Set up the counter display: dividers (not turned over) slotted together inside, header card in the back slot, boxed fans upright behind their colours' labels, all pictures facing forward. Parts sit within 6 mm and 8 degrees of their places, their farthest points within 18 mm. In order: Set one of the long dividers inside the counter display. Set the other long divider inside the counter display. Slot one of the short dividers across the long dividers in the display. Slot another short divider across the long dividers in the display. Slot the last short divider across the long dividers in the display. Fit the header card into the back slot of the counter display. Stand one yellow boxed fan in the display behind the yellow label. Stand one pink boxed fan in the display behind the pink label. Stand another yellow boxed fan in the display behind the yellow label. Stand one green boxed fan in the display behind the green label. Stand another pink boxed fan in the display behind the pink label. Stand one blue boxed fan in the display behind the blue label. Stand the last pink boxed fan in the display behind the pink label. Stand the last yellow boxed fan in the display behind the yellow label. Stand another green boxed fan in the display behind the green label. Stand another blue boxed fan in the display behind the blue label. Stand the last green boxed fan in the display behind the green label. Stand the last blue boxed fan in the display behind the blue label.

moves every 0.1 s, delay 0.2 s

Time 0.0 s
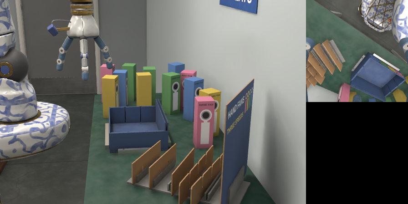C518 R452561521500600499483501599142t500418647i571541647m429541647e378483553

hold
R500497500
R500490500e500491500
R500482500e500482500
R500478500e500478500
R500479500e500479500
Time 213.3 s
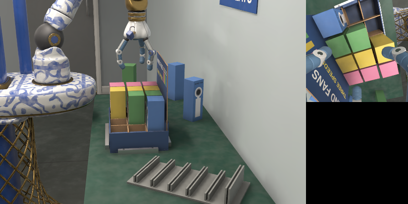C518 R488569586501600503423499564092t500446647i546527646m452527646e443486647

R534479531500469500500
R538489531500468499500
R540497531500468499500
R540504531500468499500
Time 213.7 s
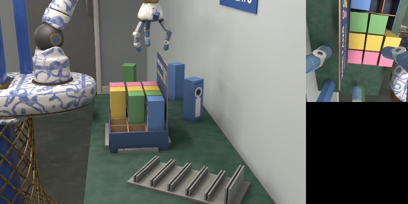C518 R500558599500600502403500525092t500446647i546527646m453527646e438483649

R539510530500468499500
R536515529500468499500
R533518528500469499500
R530522528500469498500
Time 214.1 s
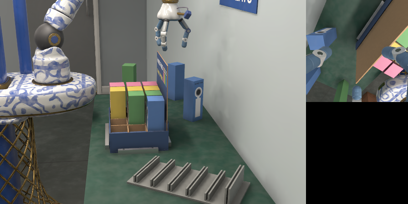C518 R517560612499600502403500477092t500446647i546527646m453527646e445487650

R528526527500468498500
R527530526499468499500
R526534526499469499500
R524537525500470499500
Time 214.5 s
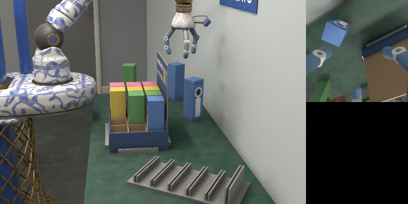C518 R530570624499600501424500435092t500446647i546527646m453527646e453494651

R522539524500471499500
R516536517500478499500
R509531510500487499500
R504519504500494499500
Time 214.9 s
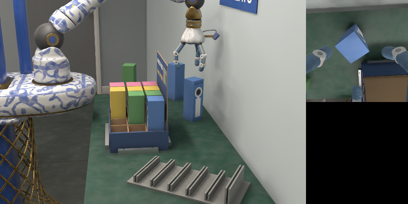C518 R540586634499600500459500409092t500446647i546527646m453527646e462503653

hold
R500501500
hold
Rt500501500i498499500m502499500
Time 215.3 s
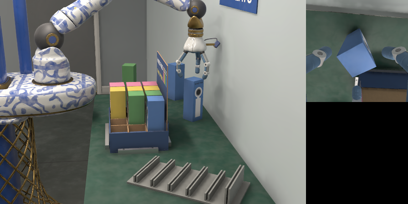C518 R541593636500600500467500406092t500446647i546527646m453527646e465507653

R500502500t500507500i493496500m507496500
R499506500501501500500t500512500i489494500m511494500
R499509499t500512500i489494500m511494500
R500510499t500512500i490494500m511494500
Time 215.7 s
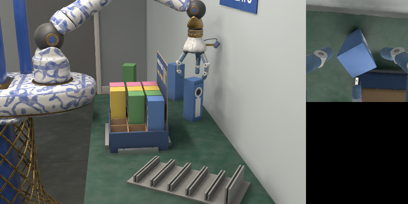C518 R541594636500600501467500406083t500450647i542524646m457525646e465507653

R500508500t500512500i490494500m510494500
R500506501t500502500i490494500m503498500
R500506500t500501500m501499500
Rt500505499i498499499m505496499
